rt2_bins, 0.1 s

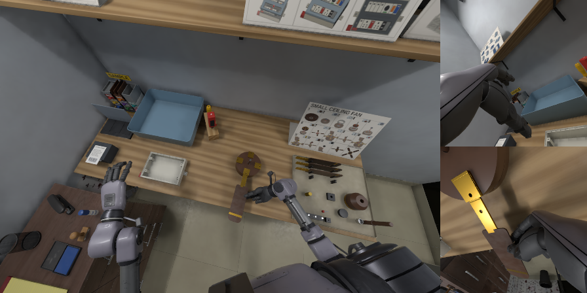R 248 -177 73, 6 99 -16, -1 -16 -99, 0, tips 15 41 123, 21 53 125, 5 52 125, -12 43 55, -28 40 51. L 448 280 328, 70 -12 -71, -70 12 -71, 96, tips 15 12 123, 26 -105 124, 5 -106 125, -16 -106 122, -40 -102 103. Base. Head -18 66. Camera 216 -18 915, 39 -13 -91, -31 -95 0

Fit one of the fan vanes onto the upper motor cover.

0 128 128 127 128 127 128 255 128 128 128 128 128 128 128 128 128 128 128 128 128 128 128 128 128 128 128 128 128 0 128 128 128 128 128 128 128 128 128 128 128 128 128 128 128 128 128 128 128 128
